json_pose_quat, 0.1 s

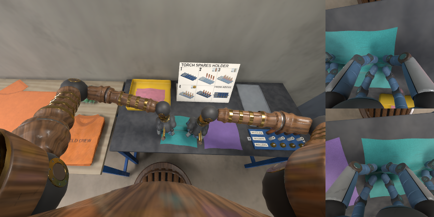R 410 -189 21, 1 12 -99, 77 63 8, 23, tips 0 -24 179, 20 0 179, 0 19 179, -27 1 179. L 424 -21 21, -1 -12 -99, -64 76 -8, 26, tips 0 25 179, 20 0 180, 1 -20 180, -24 -1 179. Base. Camera 103 1 849, 51 2 -86, 3 -100 0
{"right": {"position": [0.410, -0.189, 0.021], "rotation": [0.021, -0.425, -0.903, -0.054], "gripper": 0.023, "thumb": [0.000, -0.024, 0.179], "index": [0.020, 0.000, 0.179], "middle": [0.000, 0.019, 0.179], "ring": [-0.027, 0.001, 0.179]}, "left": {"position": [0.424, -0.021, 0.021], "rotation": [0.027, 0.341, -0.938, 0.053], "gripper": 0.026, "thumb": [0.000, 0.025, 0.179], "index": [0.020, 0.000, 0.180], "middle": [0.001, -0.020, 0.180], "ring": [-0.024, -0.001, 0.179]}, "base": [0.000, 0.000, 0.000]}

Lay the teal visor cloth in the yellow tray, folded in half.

{"right": {"position": [0.410, -0.192, 0.018], "rotation": [0.020, -0.425, -0.903, -0.056], "gripper": 0.014, "thumb": [0.000, -0.019, 0.179], "index": [0.015, 0.000, 0.179], "middle": [0.000, 0.015, 0.179], "ring": [-0.022, 0.000, 0.179]}, "left": {"position": [0.425, -0.020, 0.018], "rotation": [0.025, 0.340, -0.938, 0.053], "gripper": 0.015, "thumb": [0.000, 0.020, 0.179], "index": [0.013, 0.000, 0.179], "middle": [0.000, -0.013, 0.179], "ring": [-0.020, 0.000, 0.179]}}
